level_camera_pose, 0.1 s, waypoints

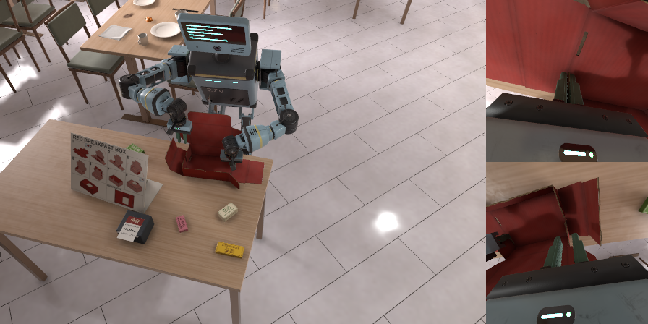R -305 1231 1213, -1 100 1, -99 -2 17, 20. L -58 1393 1187, 2 97 22, -99 0 10, 3. Base. Camera 1410, 0 76 66, 100 0 0
R424808553499600501401498517020 L486848547502597522401500510003 B500500500

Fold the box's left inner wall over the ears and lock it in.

R401810556528596497405529515023 L486851547503597523400500510004
